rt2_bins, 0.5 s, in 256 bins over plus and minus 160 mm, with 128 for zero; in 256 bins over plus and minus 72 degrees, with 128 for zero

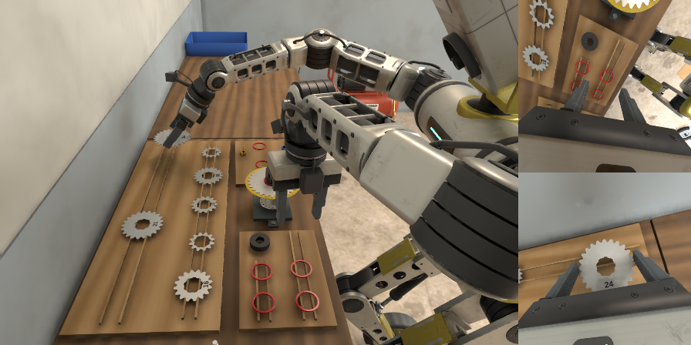R 697 -264 93, 61 4 -79, 8 -100 1, 98. L 371 116 149, 1 0 -100, -97 -26 -1, 55. Base. Camera 428 584 554, 2 -82 -57, -100 -4 1

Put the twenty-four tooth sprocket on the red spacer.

0 54 180 161 128 128 128 50 113 189 79 128 128 128 128 128 128 128
